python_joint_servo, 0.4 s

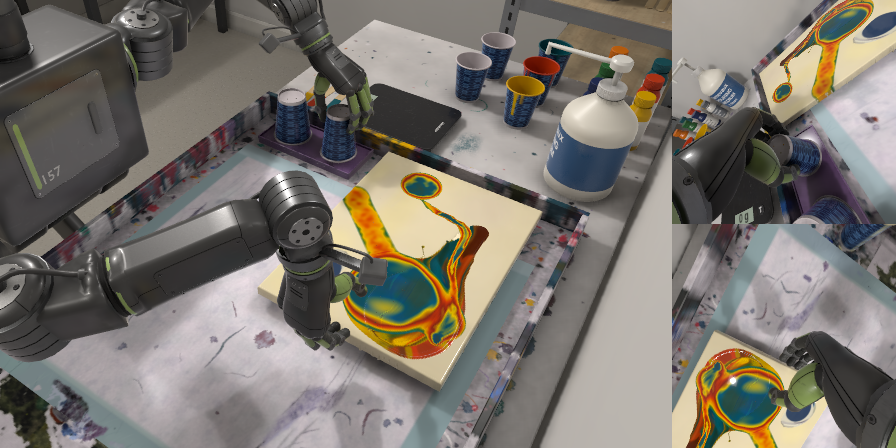R joints 90 10 -75 64 -96 94 -29, 582 23 95, 15 70 -70, -5 -70 -71, 45, tips 15 17 124, 21 77 125, 4 76 125, -12 78 122, -27 80 109. L joints 78 110 -69 136 82 -61 30, 328 398 88, 1 0 -100, -100 0 -1, 47, tips 16 -15 124, 21 -76 126, 4 -78 126, -12 -71 121, -28 -90 109. Torso joints 276. Base. Camera 825 -416 738, -38 62 -69, 84 54 2
right.servo_j([1.567, 0.175, -1.301, 1.117, -1.682, 1.648, -0.504])
right.gripper.move(0.045)
right.move_thumb(0.015, 0.017, 0.124)
right.move_index(0.021, 0.077, 0.125)
right.move_middle(0.004, 0.076, 0.125)
right.move_ring(-0.012, 0.078, 0.122)
right.move_little(-0.027, 0.080, 0.109)
left.servo_j([1.366, 1.927, -1.209, 2.367, 1.425, -1.057, 0.532])
left.gripper.move(0.047)
left.move_thumb(0.016, -0.015, 0.124)
left.move_index(0.021, -0.076, 0.126)
left.move_middle(0.004, -0.078, 0.126)
left.move_ring(-0.012, -0.071, 0.121)
left.move_little(-0.028, -0.090, 0.109)
torso.move(0.276)
base.move(0.000, 0.000, 0.000)

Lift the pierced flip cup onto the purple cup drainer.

right.servo_j([1.539, 0.172, -1.316, 1.113, -1.699, 1.617, -0.509])
right.move_middle(0.004, 0.077, 0.125)
right.move_little(-0.027, 0.080, 0.110)
left.servo_j([1.365, 1.926, -1.204, 2.366, 1.430, -1.063, 0.530])
left.gripper.move(0.057)
left.move_thumb(0.016, -0.007, 0.125)
left.move_index(0.021, -0.085, 0.126)
left.move_middle(0.004, -0.086, 0.126)
left.move_ring(-0.012, -0.082, 0.121)
left.move_little(-0.028, -0.096, 0.106)
